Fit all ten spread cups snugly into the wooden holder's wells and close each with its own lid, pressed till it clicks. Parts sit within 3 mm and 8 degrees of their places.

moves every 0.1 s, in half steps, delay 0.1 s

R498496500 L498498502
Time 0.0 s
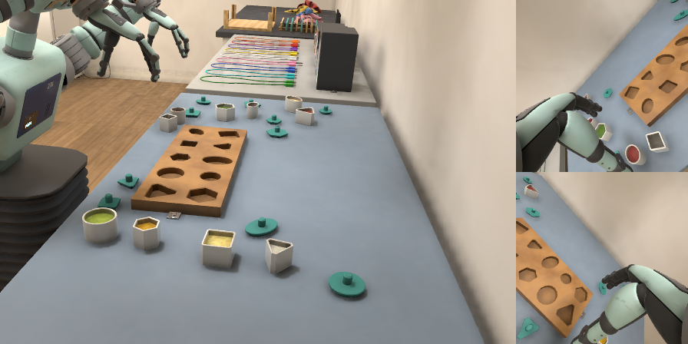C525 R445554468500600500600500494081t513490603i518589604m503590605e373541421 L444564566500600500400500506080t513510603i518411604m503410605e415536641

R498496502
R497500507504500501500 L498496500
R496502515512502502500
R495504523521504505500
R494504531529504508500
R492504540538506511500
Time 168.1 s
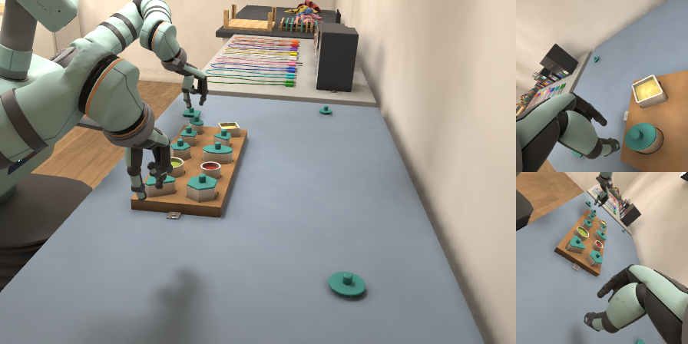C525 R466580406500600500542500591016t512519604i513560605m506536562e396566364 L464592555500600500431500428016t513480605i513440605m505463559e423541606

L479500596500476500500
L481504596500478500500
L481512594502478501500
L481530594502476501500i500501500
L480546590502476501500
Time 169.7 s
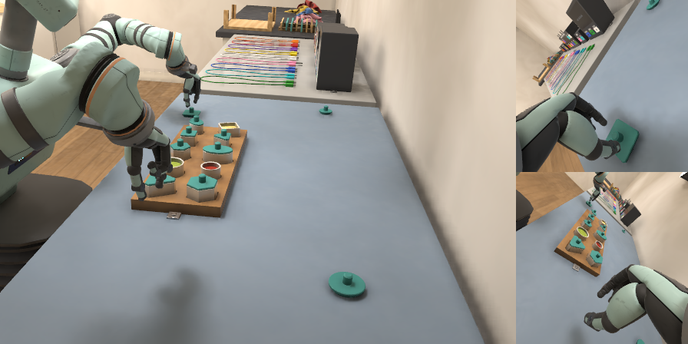C525 R466580406500600500542500591016t512519604i513560605m506536562e396566364 L457605594499600500460500409017t513481605i513441605m505463562e393560625

L498520501i500505500
L498510501t500494500i500505500
Lt500494500i500505500
Lt500494500i500505500
Lt500494500i500506500
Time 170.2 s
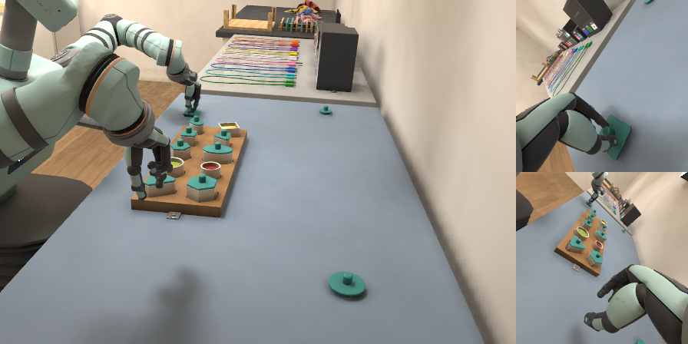C525 R466580406500600500542500591016t512519604i513560605m506536562e396566364 L457610595499600500459500409004t513473605i513448606m505463562e393561625

Lt500496499i500504499
Lt500495498i501506498m500500498
Lm500500497
Li501505498
L498494499m500500497
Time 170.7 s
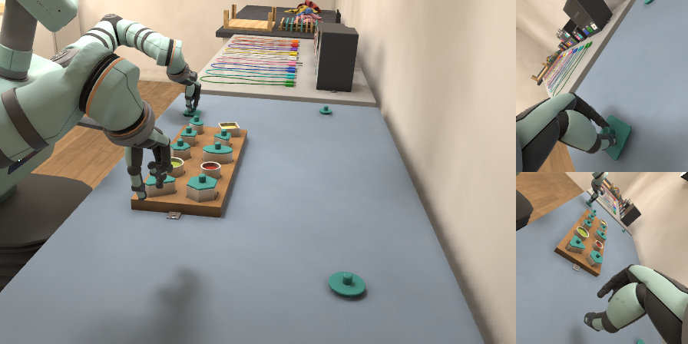C525 R466580406500600500542500591016t512519604i513560605m506536562e396566364 L457610595499600500459500409003t513472605i513449606m505463560e393561625

L499482498
L502466492500504500500
L510446478500516500500
L519432464498528499500
L526434451498534499500
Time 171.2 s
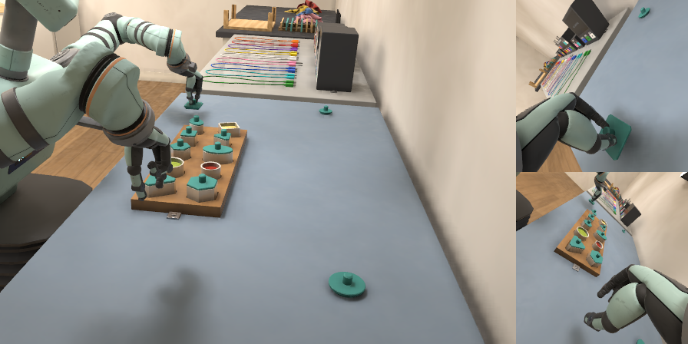C525 R466580406500600500542500591016t512519604i513560605m506536562e396566364 L460599590499600500449499414003t513472605i513449605m505463558e395559624

L531446444501538498500
L533468443501538498500
L533486445500538500500
L531496444498538499500
L531498444498536499500
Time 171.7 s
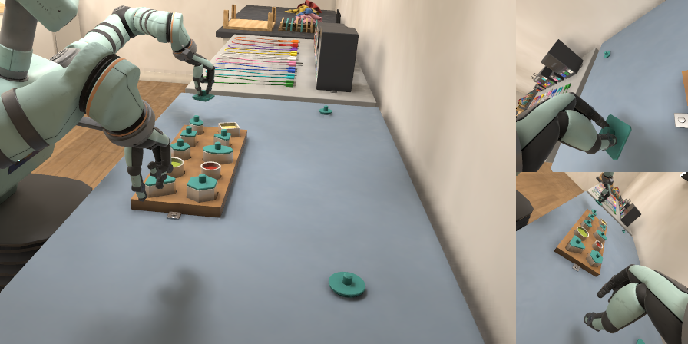C525 R467580406500600500542500591016t512519604i513560605m506536562e396566364 L469592575499600500422499437003t513472605i513449605m505463558e405553620

L531498444499536498500e533476480
L533498443499538498500e533478480
L531496444498538499500
L531500444498538499500
L533500445499538498500
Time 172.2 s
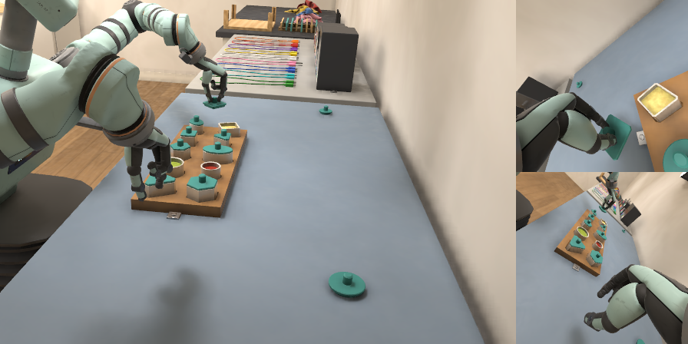C525 R466580406500600500542500591016t512519604i513560605m506536562e396566364 L477592560499600500406499465003t513472605i513449605m505463558e413548616

L533500445499538498500
L531506444498538499500
L530516448498536499500
L524520461498528499500
L514520475498520499500
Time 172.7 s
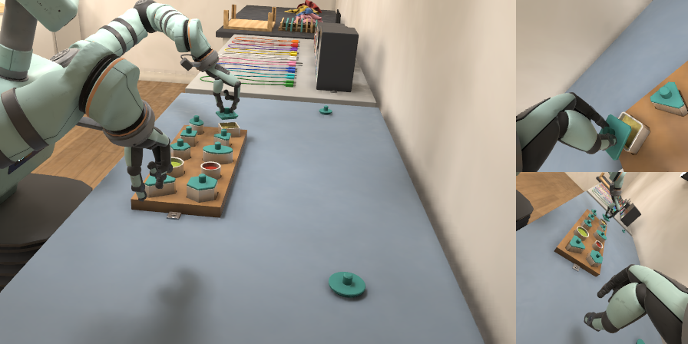C525 R467580406500600500542500591016t512519604i513560605m506536562e396566364 L486594545499600500400499499003t513472605i513449605m505463558e423547610

L505512489499512498500
hold
hold
hold
hold
L497498503
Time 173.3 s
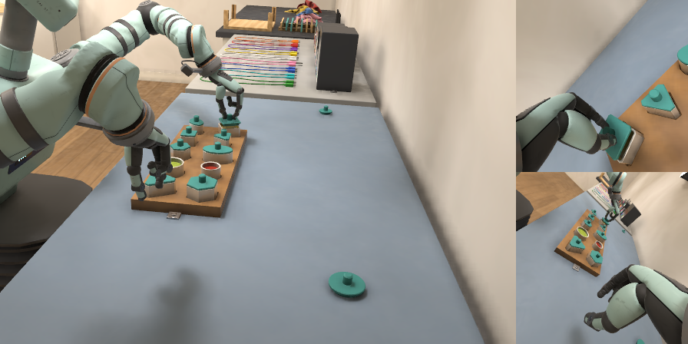C525 R466580406500600500542500591016t512519604i513560605m506536562e396566364 L488597543500600500400500506003t513472605i513449605m505463558e425548609

L494498505
L495500503
L498504501
L498506501
L498508501
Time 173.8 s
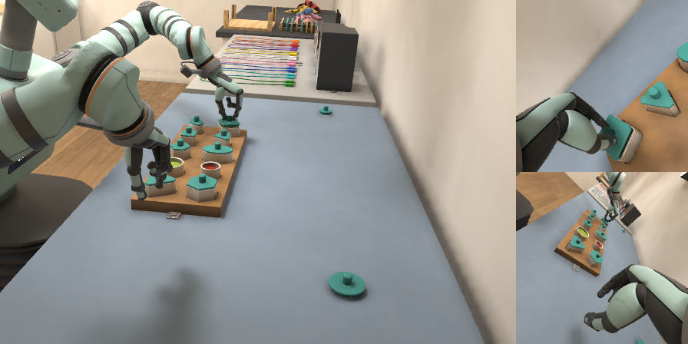C525 R466580406500600500542500591016t512519604i513560605m506536562e396566364 L487598543500600500400500506003t513472605i513449605m505463558e424548610

L498508501
L498506501t501494498i500504499m500500499
L498506501
L498510501
L499514502
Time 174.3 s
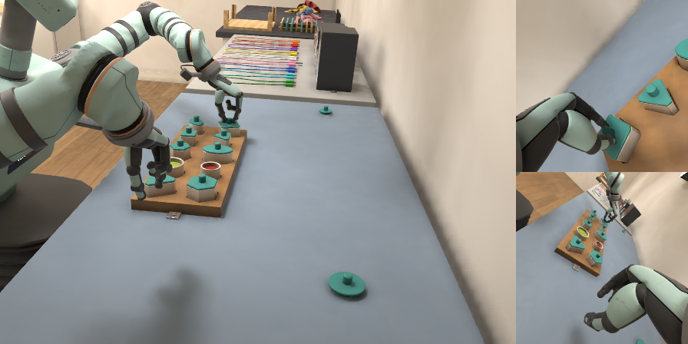C525 R466580406500600500542500591016t512519604i513560605m506536562e396566364 L487599543501600499400501506003t513471604i513449605m505463557e425549610

L499518502
L499522502
L499524502
R501498502 L501500502500500500500
L501500502499500502500
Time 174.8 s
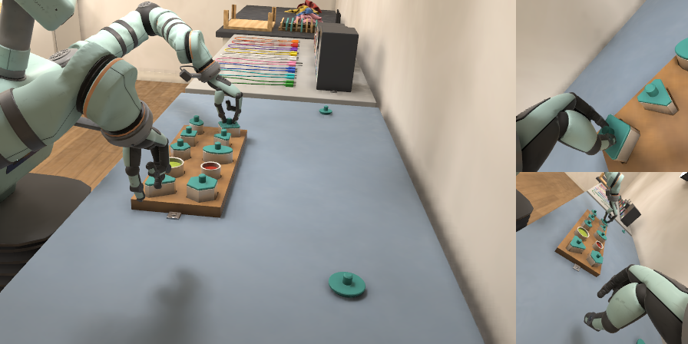C525 R466580406500600500542500591016t512519604i513560605m506536562e396566364 L487600543501600499400501506002t513471604i513448605m505463557e425549610

hold
hold
hold
hold
L498500501501500502500t500496499
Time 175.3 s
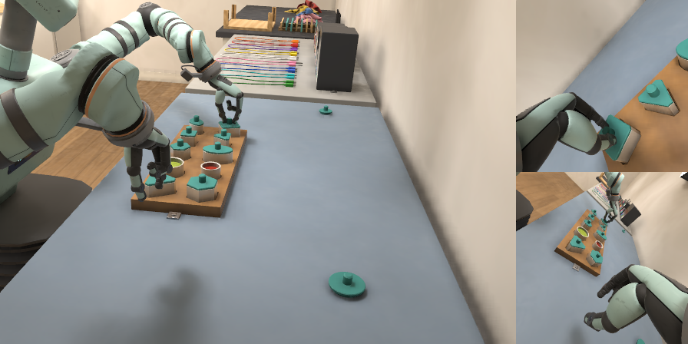C525 R466580406500600500542500591016t512519604i513560605m506536562e396566364 L488600543501600499400501506003t513472604i513449605m505463557e425549610

L498498501t500498500i500501500
Lt500501500i500499500
L497496503t500501500
L495476503t500502500i500498500
L498454501t500502500i500498500
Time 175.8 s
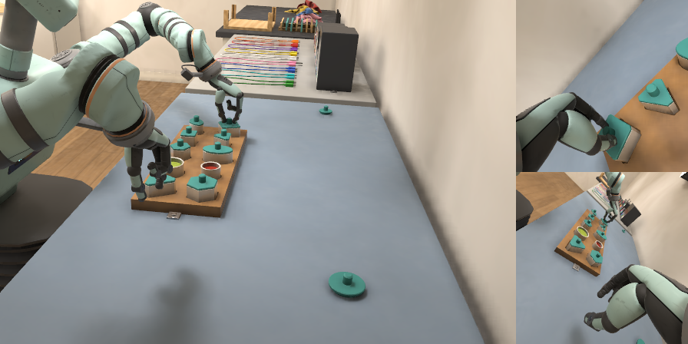C525 R466581406500600500542500591016t512519604i513560605m506536562e396566364 L487599544500600500400500506005t513473605i513447606m505463557e425549610

L498444499t500505500i500496500
L496448499t500507500i500493500m500500502
L498468501m500501503
L499488502i500497500m500501503
Lm500500504
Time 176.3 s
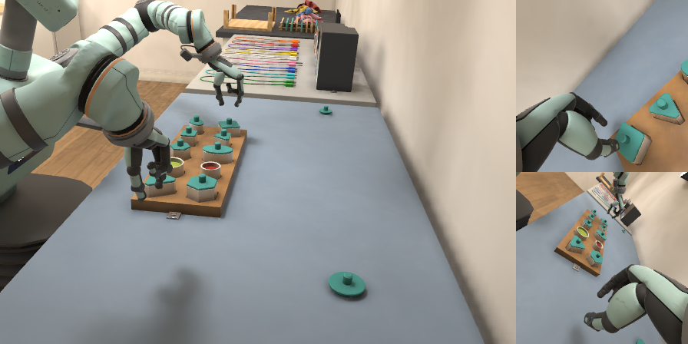C525 R466580406500600500542500591016t512519604i513560605m506536562e396566364 L487588543500600500400500506015t513480605i513441606m505464559e424546609

hold
B501500500
B508500498
B522499495
B535498493
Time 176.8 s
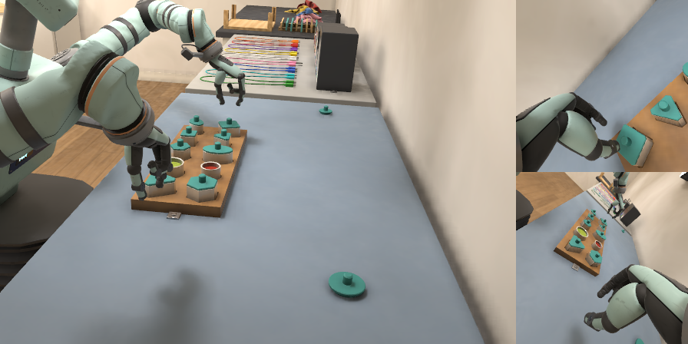C525 R468579405501600500543500590016t512519604i513560605m506536562e400566363 L490587542500600499400501507016t512481605i513440606m505464562e429546608

B543498491
B546498491
B542498492
B531498494
B516499496
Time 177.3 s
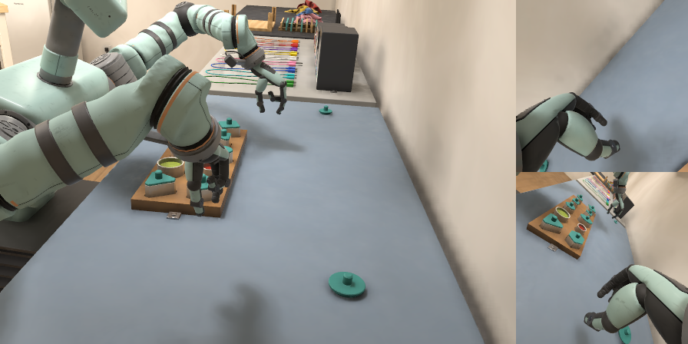C525 R491581398499600500545500589016t512519604i513560605m506536562e417566358 L516589534499600500400499510016t512481605i513440606m505464562e454546602

hold
hold
hold
hold
hold
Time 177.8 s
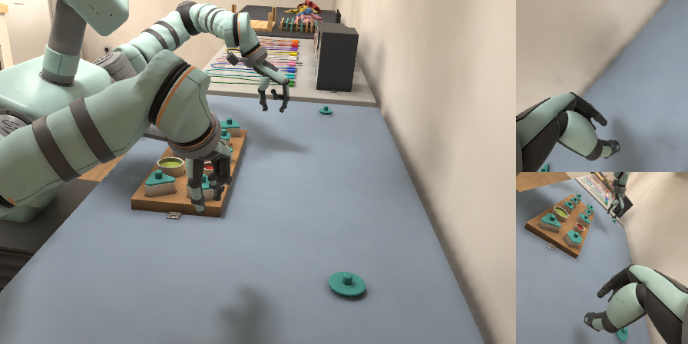C525 R489580398500600500546500589016t512519604i513560605m506536562e417566358 L515587534500600500401500510016t512481605i513440606m505464562e455546602

hold
hold
hold
hold
R502500500 L501498504
